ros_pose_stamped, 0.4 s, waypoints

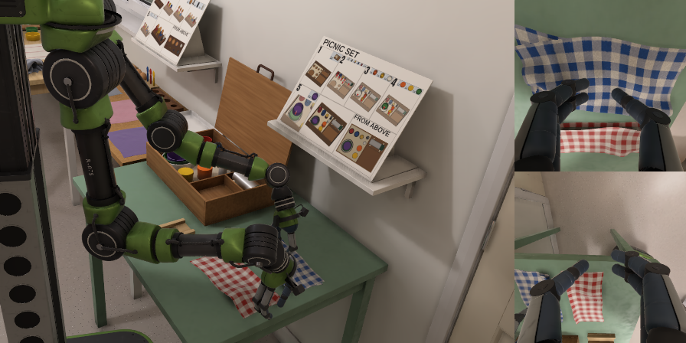R 483 -351 122, 0 1 -100, -90 -45 -1, 32, tips 0 -25 145, 12 24 147, -12 24 146. L 609 -51 48, 0 1 -100, 29 -96 -1, 32, tips 0 25 145, 12 -24 147, -12 -24 147. Base. Camera 122 -1214 1027, 27 83 -49, 96 -26 9
right_pose: {position: {x: 0.4834, y: -0.3514, z: 0.1218}, orientation: {x: -0.850, y: 0.527, z: 0.000, w: 0.004}}
right_gripper: {position: 0.0320}
right_thumb: {thumb_x: 0.0000, thumb_y: -0.0252, thumb_z: 0.1453}
right_index: {index_x: 0.0115, index_y: 0.0238, index_z: 0.1469}
right_middle: {middle_x: -0.0115, middle_y: 0.0240, middle_z: 0.1465}
left_pose: {position: {x: 0.6091, y: -0.0510, z: 0.0480}, orientation: {x: -0.989, y: -0.146, z: -0.002, w: 0.003}}
left_gripper: {position: 0.0319}
left_thumb: {thumb_x: 0.0000, thumb_y: 0.0250, thumb_z: 0.1453}
left_index: {index_x: 0.0115, index_y: -0.0238, index_z: 0.1468}
left_middle: {middle_x: -0.0115, middle_y: -0.0242, middle_z: 0.1467}
base: {forward: 0.0000, left: 0.0000, turn_left: 0.000}

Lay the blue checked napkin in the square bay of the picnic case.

right_pose: {position: {x: 0.4836, y: -0.3514, z: 0.1218}, orientation: {x: -0.850, y: 0.527, z: 0.000, w: 0.004}}
right_gripper: {position: 0.0329}
right_thumb: {thumb_x: 0.0000, thumb_y: -0.0263, thumb_z: 0.1452}
right_index: {index_x: 0.0115, index_y: 0.0242, index_z: 0.1469}
right_middle: {middle_x: -0.0115, middle_y: 0.0242, middle_z: 0.1464}
left_pose: {position: {x: 0.6109, y: -0.0521, z: 0.0159}, orientation: {x: -0.989, y: -0.150, z: -0.001, w: -0.001}}
left_gripper: {position: 0.0322}
left_thumb: {thumb_x: 0.0000, thumb_y: 0.0251, thumb_z: 0.1453}
left_index: {index_x: 0.0115, index_y: -0.0246, index_z: 0.1467}
